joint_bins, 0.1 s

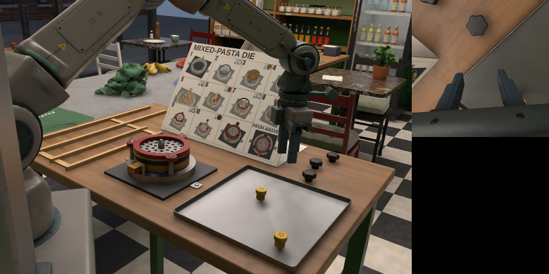R joints 53 50 -37 82 32 59 -2, 216 -577 77, 0 0 -100, -100 7 0, 46. Torso joints 540. Base. Camera -528 -142 437, 89 -28 -36, -29 -96 3

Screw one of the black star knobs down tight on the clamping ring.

134 137 129 112 129 133 132 107 128 128 128 128
